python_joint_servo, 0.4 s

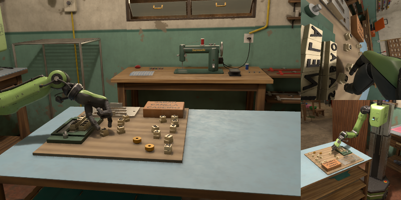R joints 2 18 109 -61 -31, 529 -315 48, 27 -58 -76, 91 43 0, 16, tips 15 26 125, 15 68 126, 7 44 74, -10 41 66. Torso joints 734. Base. Camera 572 -1284 407, 12 95 -27, 99 -14 -3
arm.servo_j([0.034, 0.320, 1.907, -1.070, -0.544])
arm.gripper.move(0.016)
arm.move_thumb(0.015, 0.026, 0.125)
arm.move_index(0.015, 0.068, 0.126)
arm.move_middle(0.007, 0.044, 0.074)
arm.move_ring(-0.010, 0.041, 0.066)
torso.move(0.734)
base.move(0.000, 0.000, 0.000)

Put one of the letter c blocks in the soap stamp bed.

arm.servo_j([-0.018, 0.320, 1.881, -0.931, -0.638])
arm.move_index(0.015, 0.069, 0.126)
